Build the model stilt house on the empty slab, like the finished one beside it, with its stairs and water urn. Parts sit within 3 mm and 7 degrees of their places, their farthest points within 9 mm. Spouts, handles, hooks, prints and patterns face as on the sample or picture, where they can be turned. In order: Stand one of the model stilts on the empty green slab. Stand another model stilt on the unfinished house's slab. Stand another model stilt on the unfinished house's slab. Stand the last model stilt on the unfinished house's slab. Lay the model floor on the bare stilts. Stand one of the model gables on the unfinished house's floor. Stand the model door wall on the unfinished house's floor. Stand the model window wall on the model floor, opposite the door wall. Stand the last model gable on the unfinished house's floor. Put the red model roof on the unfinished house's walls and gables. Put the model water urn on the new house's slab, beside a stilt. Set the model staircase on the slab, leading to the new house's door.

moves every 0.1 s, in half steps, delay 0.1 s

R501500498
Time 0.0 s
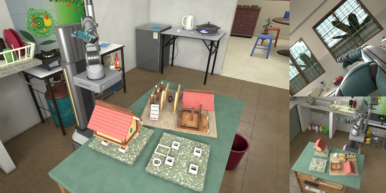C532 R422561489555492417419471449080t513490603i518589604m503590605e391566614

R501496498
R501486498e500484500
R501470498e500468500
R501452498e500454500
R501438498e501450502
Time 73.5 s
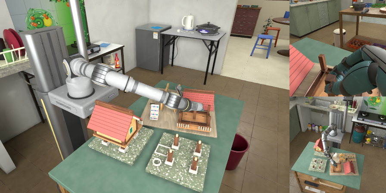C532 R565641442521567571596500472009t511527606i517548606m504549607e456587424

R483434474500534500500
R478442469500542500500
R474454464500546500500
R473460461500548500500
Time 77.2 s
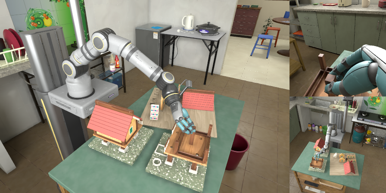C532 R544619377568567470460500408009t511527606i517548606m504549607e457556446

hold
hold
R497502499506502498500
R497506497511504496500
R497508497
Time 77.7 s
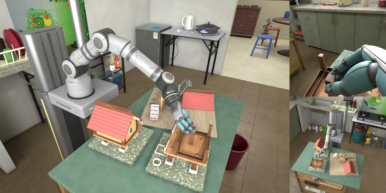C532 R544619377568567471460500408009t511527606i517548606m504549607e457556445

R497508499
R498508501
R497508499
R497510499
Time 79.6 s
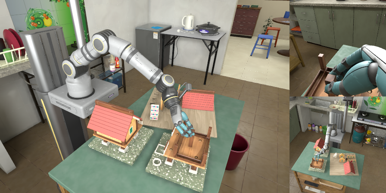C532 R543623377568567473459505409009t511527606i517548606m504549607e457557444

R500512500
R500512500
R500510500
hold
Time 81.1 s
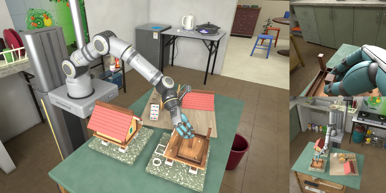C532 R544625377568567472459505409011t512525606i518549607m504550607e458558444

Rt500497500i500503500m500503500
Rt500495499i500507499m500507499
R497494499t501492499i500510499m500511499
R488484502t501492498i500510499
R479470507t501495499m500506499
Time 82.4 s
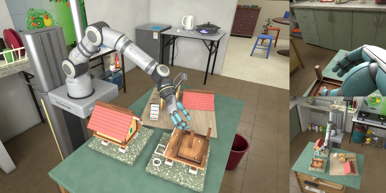C532 R539613379569567473459505409034t513516604i518562605m504563605e451549447

R500500500
hold
B501504500
B504516500
B509531500
B512543500
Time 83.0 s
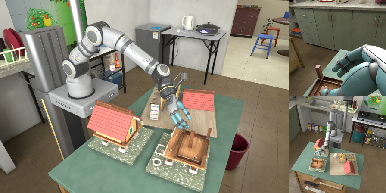C532 R540613380569567473459506409034t513516604i518562605m504563605e453549448

B513547500
B511542500
B508529500
hold
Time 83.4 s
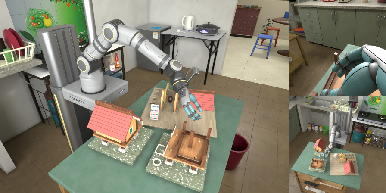C532 R555613394568568472459505409034t513516604i518562605m504563605e467549461

hold
hold
hold
hold
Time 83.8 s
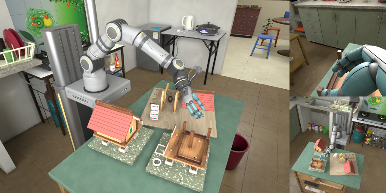C532 R556613395569567473458505409034t513516604i518562605m504563605e469549463

hold
hold
R492496515500498500500t500499500i500501500m500501500
R485492532501494502500
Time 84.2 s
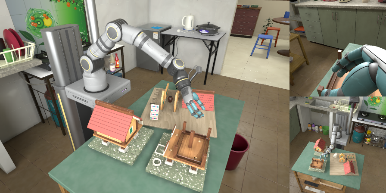C532 R556613396568568473459505409034t513516604i518562605m504563605e469549463

R475488552503482501500i500501500
R469488560503472503500t500499500
R467492561506462504500
R470494558506456506500
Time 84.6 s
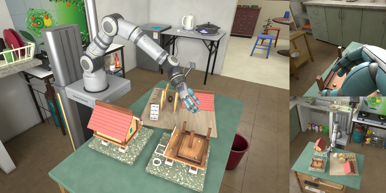C532 R553611404570568481468506405035t513515604i518563605m504564605e464544466

R471498553507454508500
R473500553505452509500
R473502553502452508500
R473504553502452506500
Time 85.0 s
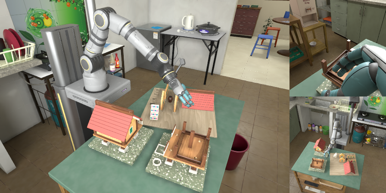C532 R549611413570571499490508401036t513515604i518564605m504564605e455538469

R474506555502452506500
R474508555502452506500
R472510557502452506500
R473512559499452504500
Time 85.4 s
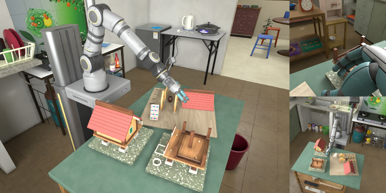C532 R544612423565574518518508402036t513515604i518564605m504564605e449535471

R471514560499452503500
R472516562500452500500
R470520564499452498500
R468522571499452498500
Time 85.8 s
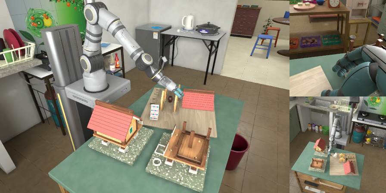C532 R539614435555575536547508412036t513515604i518564605m504564605e445533473

R466526576499452498500
R464526579499452496500
R464528579501452496500
R467528574500452494500
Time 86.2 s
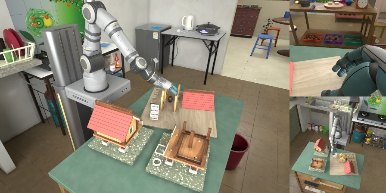C532 R533619448545575549569506428036t513515604i518564605m504564605e443532474

R471526566502452493500
R475526559502452493500
R479526551502452493500
R481526544502454493500
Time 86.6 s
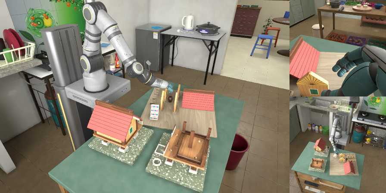C532 R528622459534573559585504447036t513515604i518564605m504564605e444533473

R484526537502460493500
R487524531504468494500
R492524521503478497500
R494522514501486497500
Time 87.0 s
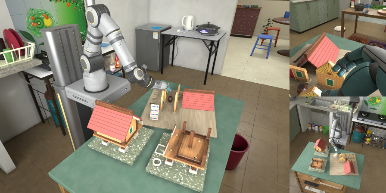C532 R524627467521571567595500470036t513515604i518564605m504564605e448535469

R497516505502492499500
hold
hold
R500500500500500500500
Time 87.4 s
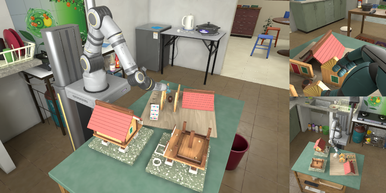C532 R524630468518570569597500475036t513515604i518564605m504564605e450536466

R500500500
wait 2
R503518510t500505500i500495500m500495500
R504534520500502500500
R507548527t500505500i500495500
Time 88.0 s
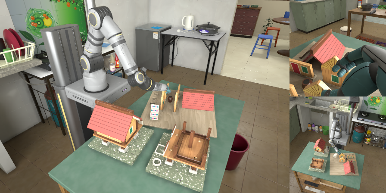C532 R524631469518570569597500475032t513517604i518561605m504562605e450537466

R507548529t500504500i500495500m499495500
R506540525t500504500
R506530519t500502500m500499500
R504518511t501508498i500494498m500498499
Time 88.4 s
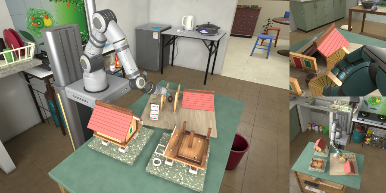C532 R525638473518570569597500474022t513521604i518556605m503557605e455540463

Rt500501500i500499500m500499500
Rt500505499i500497499m500497499
Rt499498501i500503501m500500501
hold
hold
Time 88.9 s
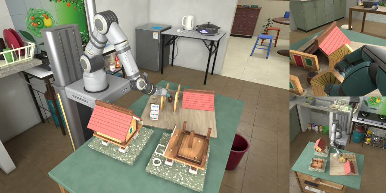C532 R525640475518571568597500474016t513525604i518554605m503555605e457541463

Rt500505501i500496500m500496501
Ri501496500
Rt500506500m500495500
Rt501506499i500496500m500494499
Ri499496500
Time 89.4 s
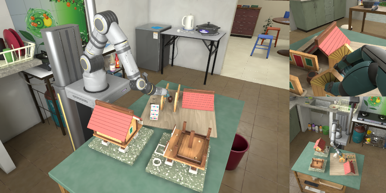C532 R525640475519571568597500474010t513529605i518551605m503552606e457541463

Rt501504500m500495499
Rt501508499i500496500m500493498
Rt501511497
Rt500511497i500496500
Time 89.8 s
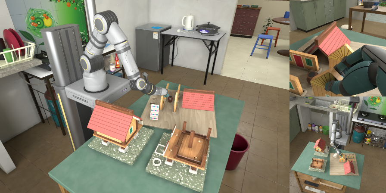C532 R525640475519571568597500474006t513530606i518549606m503548606e457541463

Rt499509497i500495499
hold
hold
R501482496
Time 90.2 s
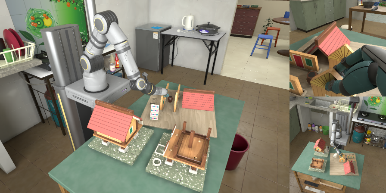C532 R525640475519571568597500474005t513530605i519548607m503548606e457541463

R501464489
R503446463499502498500
R506436435501508497500
R509426409501518497500
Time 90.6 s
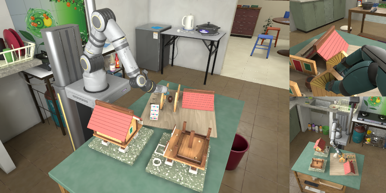C532 R526635472519571568596500473005t512530605i519548607m503548606e454539465

R510420394503528495500
R507418393504536492500
R506424395506544492500
R506430401506548492500
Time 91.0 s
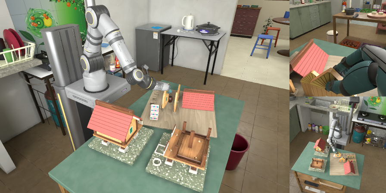C532 R528622455532569565591497458005t512530605i519548607m503548606e448535467

R505434406503550491500
R507436410501550491500
R507438410501550491500
R507438410500550494500
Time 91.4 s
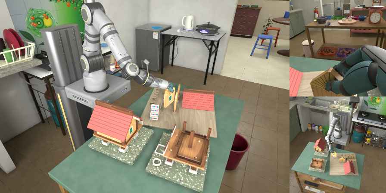C532 R529610439552565555575494434005t512530605i519548607m503548606e442533470

R507438410501550496500
R507438410501552496500
R509440409499552498500
R509444411499552498500
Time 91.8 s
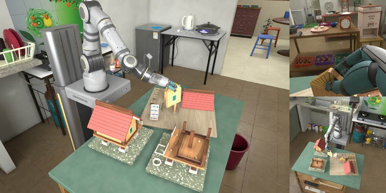C532 R531602425566564540556493418005t512530605i519548607m503548606e439531474

R509448411500550500500
R509456411501550502500
R510464408501552504500
R511472410501552504500
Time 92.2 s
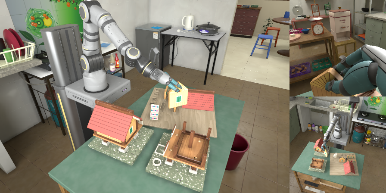C532 R533592408575564517527493404005t512530605i519548607m503548606e439531474

R511480410502552506500e523512467
R512488412504550505500e526518456
R510496408504550507500
R512506406506550506500
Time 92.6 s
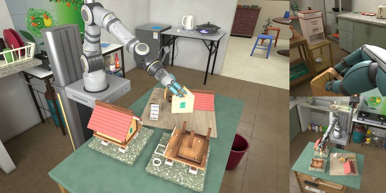C532 R535590394575566498501495400005t512530605i519548607m503548606e443533470

R513516403506550506500
R515532396506546506500
R514546393506540504500
R514552399504528505500
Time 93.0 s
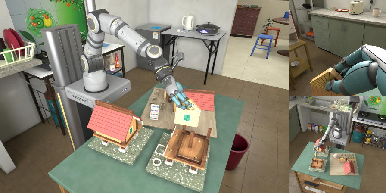C532 R537593375569569478471499404005t512530605i519548607m503548606e450539460

R510552413503518501500
R506544439
R503536463500504500500
R501522483
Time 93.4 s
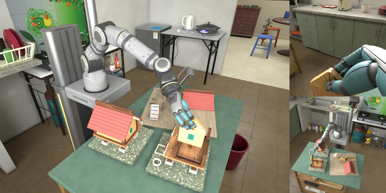C532 R538601362565571472461500408005t512530605i519548607m503548606e458550450

hold
hold
hold
R500502500493500498500
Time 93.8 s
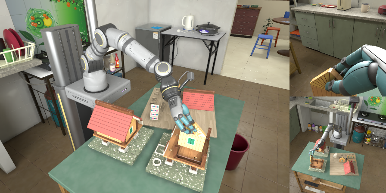C532 R538603360565571472460500408005t512530605i519548607m503548606e460552448

R500504500488500495500
R500514500
R500524500
R497540499
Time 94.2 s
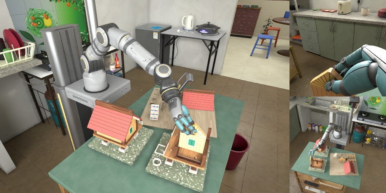C532 R539604360566568469461496408005t512530605i519548607m503548606e461552450

R500550500
R498552501
R500548500
R499536498
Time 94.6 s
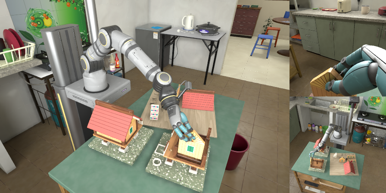C532 R538612360566568469460496408005t512530605i519548607m503548606e463554450

R499528498
R500520500
R500516500
R498518501
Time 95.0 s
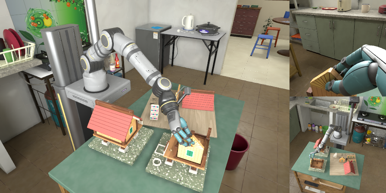C532 R539617360566568469461496408005t512530605i519548607m503548606e465556449

R497518499
R498514501
R500508500
hold
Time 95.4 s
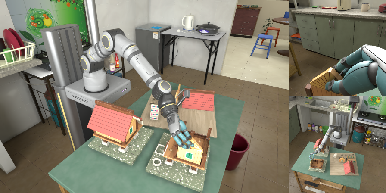C532 R538620360566568469460496408005t512530605i519548607m503548606e466557449

hold
R500500500t499503499i500497499m500496498
R500498500t500501500i500499500m500499500
R500496500t500499500i500501500m500501500
Ri500502500m500502500
